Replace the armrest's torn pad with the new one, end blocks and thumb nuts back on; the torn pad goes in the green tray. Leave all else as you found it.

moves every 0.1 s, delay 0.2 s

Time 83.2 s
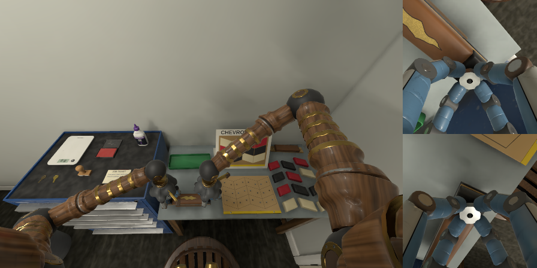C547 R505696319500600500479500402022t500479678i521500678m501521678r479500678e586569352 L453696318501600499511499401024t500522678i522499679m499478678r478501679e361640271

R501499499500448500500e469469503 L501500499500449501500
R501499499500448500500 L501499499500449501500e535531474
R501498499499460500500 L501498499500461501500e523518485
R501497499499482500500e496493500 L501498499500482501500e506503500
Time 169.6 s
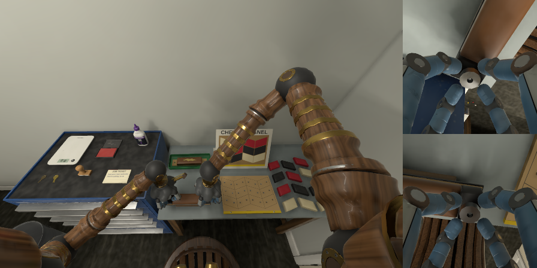C547 R505696319500600500581500442038t500471679i529500679m500529679r471500679e572554354 L453696319501600499595499469038t500529679i529500679m500471679r471500679e375656257

R501499498500499500500t500506500i495500500m500495500r505500500e502502500 L500499499501499500500t500495500i495500500m500506500r505500500e495495505
Rt500510500i490500500m500490500r510500500e505505500 Lt500490500i489500500r510500500e493493507
R501500499500499500500t500503498i495500498m500495498r505500498 L501499499500499500500t500495500m500506499r505500500
R501500500500498500500t500506496i490500495m500490495r510500495 L501499499500498500500t500501500i495500500m500506500r506500500
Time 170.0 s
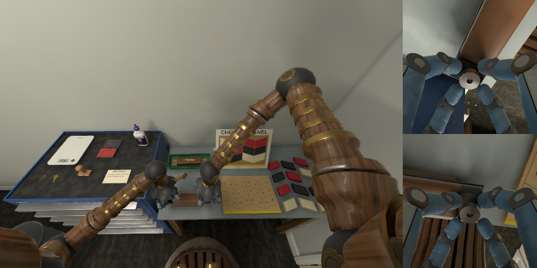C547 R506696319500600500582500442033t500474679i527500679m500527679r473500679e573556354 L453696319500600500595500469033t500526679i527500679m500474679r473500679e373654258

Rt500511493i484500490m500486491r514500491 L500500499500498500500t500496498i496500497m500505498r505500497
R501499499500499500500t500508496i489499494m500491495r509500495 Lt500491496i489500493m500512494r513500493
R501498499500498500500i490499495 L501499499500499500500t500490495i486500492m500513492r514500492
R501498499501502500500m501492496 L501499499500502500500
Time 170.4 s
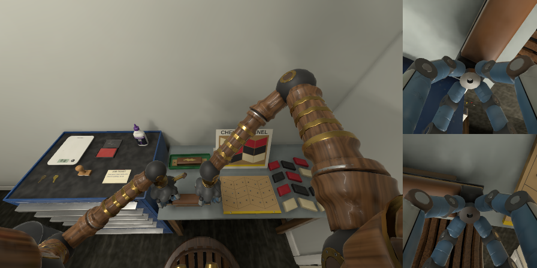C547 R505697319500600500583500444025t500477678i522501678m500522677r478500677e573556354 L453696318500600500596500471026t500524679i523500680m500478680r477500680e373655258

R501498499501522500500 L501499499500522500500
R501498499500543500500m501491495r510499495 L501498499500543500500i487499493e472470530
R501499499500552500500i489501494m499491495 L501498499500552500500t500491496i486499493m500513493r513500493
R501499499500553500500t500508496i488501493m498489494r511498494 L501499499500554500500t500490495i484499492m500515492r515500492
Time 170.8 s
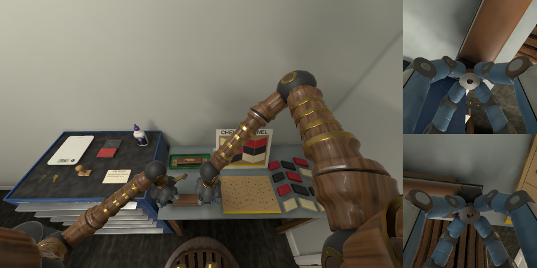C547 R506697319500600500575500433024t500478677i522499678m501522677r478501677e576558354 L453697319500600499591499459024t500522678i522501679m500479678r479500678e371652260

R501498499500553500500t500509495i486502492m498487493r513498493 L500498499500554499500t500489494i483499490m500517490r517500490
R501499499500553500500t500510495r514497492 L500498499500553499500t500488494i482499490m500518490r518501490e479456536
R501499498501553500500m499486493 L500498499500553499500
R501498498501553500500r514497493e520533487 L501498499500554499500m499518490
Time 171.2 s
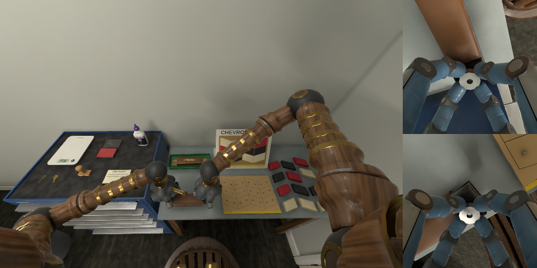C547 R506697319500600499503499400024t500478677i521499677m501521677r478501677e589573350 L453697318500600500533500406023t500522678i522500678m500479678r479499678e359635276

R501498498500553500500 L501498499500554500500
R501499499500553500500 L501498499500554500500
R501499499500553500500 L501498499500553499500
R501499498500553500500e513535481 L500498499500553499500
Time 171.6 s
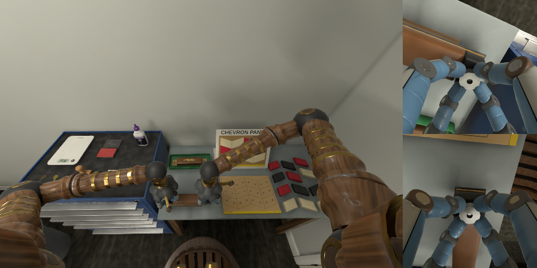C547 R506697319500600500429500430023t500479677i521499677m501521677r478501677e599589344 L453697318500600500453500412023t500521678i522500678m500479678r479500678e353616291

R501499498500553499500 L500498499500553500500
R501499498500553499500 L501498499500553500500e509456532
R501499498501553500500 L501498499500553500500
R501498498501553500500m498486492r514496492 L501498499500553500500
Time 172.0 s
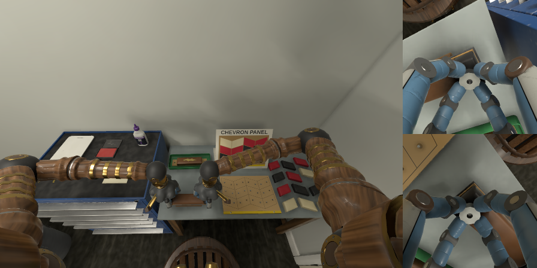C547 R506697319500600499401500514023t500479677i521500677m501521677r478501677e607610332 L453697318500600500401500484023t500521678i522500678m500479678r479500678e355593308

R501499498500553500500 L501498499500553500500
R501499498500553500500 L500498498500553500500
R501498498501553500500e498538469 L500498498500553500500
R501499498501553499500 L501498499499553500500
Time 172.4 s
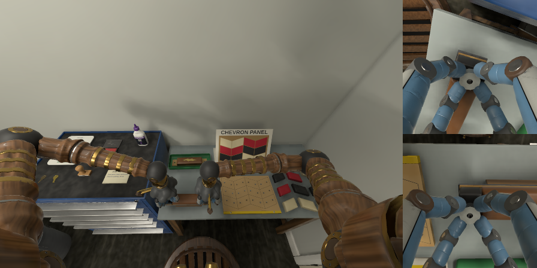C547 R506697319500600499443500582023t500479677i521500677m501521677r479501677e610629318 L453697318500600500421500562023t500521678i522500678m500479678r479500678e362576320

R500499498500553499500e495521482 L500498499499554500500e529459523
R501498498500554500500t500509495i485502492m497486492r513495493e489537461 L500498499500554499500t500488493r517500490
R501499498501553500500 L500499499500553500500
R500498498501556500500 L500498498500553500500
